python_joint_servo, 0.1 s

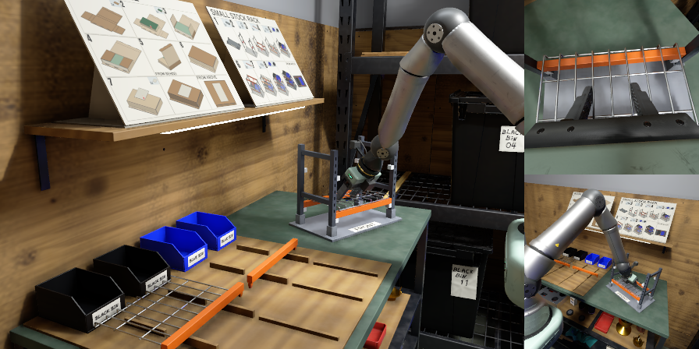R joints 16 42 -14 112 -34 -14 38, 588 -279 930, 56 -27 -78, -43 -90 0, 58. Torso joints 595. Base. Camera 176 1080 1319, 45 -86 -22, -89 -46 0
arm.servo_j([0.284, 0.731, -0.240, 1.952, -0.585, -0.246, 0.660])
arm.gripper.move(0.058)
torso.move(0.595)
base.move(0.000, 0.000, 0.000)

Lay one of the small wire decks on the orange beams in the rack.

arm.servo_j([0.275, 0.730, -0.250, 1.963, -0.577, -0.257, 0.655])
arm.gripper.move(0.048)
